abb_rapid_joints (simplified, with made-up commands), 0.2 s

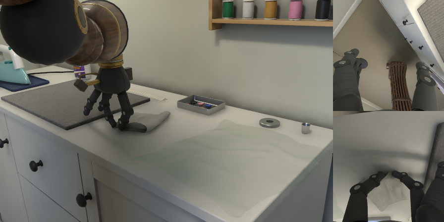R joints 20 9 69 8 -89 -47, 560 -318 18, 0 0 -100, 72 69 0, 17, tips 0 -19 145, 23 103 129, 0 16 146, -23 102 129. L joints 49 0 57 0 -106 90, 699 237 229, 0 0 -100, 0 -100 0, 126, tips 0 76 145, 23 -74 147, 0 -74 147, -23 -74 147. Torso joints 897. Camera -187 -429 314, 94 -2 -34, -3 -100 -4
T_ROB_R: MoveAbsJ [19.7,9.1,69.2,8.4,-89.1,-47.0], v10, fine, tool0;
T_ROB_R: g_MoveTo 16.5;
T_ROB_R: Set_thumb [0.0,-18.7,144.7];
T_ROB_R: Set_index [23.0,102.9,128.6];
T_ROB_R: Set_middle [0.0,15.5,146.2];
T_ROB_R: Set_ring [-23.0,102.3,129.3];
T_ROB_L: MoveAbsJ [49.2,-0.1,56.8,-0.1,-106.0,90.0], v10, fine, tool0;
T_ROB_L: g_MoveTo 126.1;
T_ROB_L: Set_thumb [0.0,75.8,144.9];
T_ROB_L: Set_index [23.0,-74.1,146.5];
T_ROB_L: Set_middle [0.0,-74.1,146.5];
T_ROB_L: Set_ring [-23.0,-74.1,146.5];
Set_torso [897.3];

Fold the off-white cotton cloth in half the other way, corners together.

T_ROB_R: MoveAbsJ [19.7,9.2,68.6,8.7,-88.5,-47.1], v20, fine, tool0;
T_ROB_R: g_MoveTo 9.3;
T_ROB_R: Set_thumb [0.0,-14.3,144.7];
T_ROB_R: Set_index [23.0,102.9,128.5];
T_ROB_R: Set_middle [0.0,11.6,146.2];
T_ROB_R: Set_ring [-23.0,102.3,129.4];
T_ROB_L: MoveAbsJ [49.4,0.0,56.3,-0.1,-105.8,90.0], v20, fine, tool0;
